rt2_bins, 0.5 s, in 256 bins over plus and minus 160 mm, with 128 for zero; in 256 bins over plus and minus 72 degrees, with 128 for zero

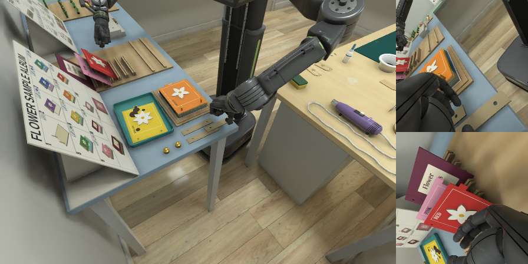R 529 -242 926, 25 96 12, 46 -1 -89, 18, tips 13 24 104, 20 55 105, 5 54 105, -8 34 55, -18 33 50. L 434 351 836, 5 -2 -100, 18 98 -1, 18, tips 14 -18 90, 14 -60 91, 6 -37 63, -8 -33 55, -17 -32 50. Base. Camera 845 656 1368, -45 -46 -77, -72 69 1

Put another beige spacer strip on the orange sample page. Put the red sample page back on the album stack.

0 158 90 90 108 109 123 199 128 128 128 128 128 128 128 128 128 128 128 128 128 128 128 128 128 128 128 128 128 198 128 128 128 128 128 128 128 128 128 128 128 128 128 128 128 128 128 128
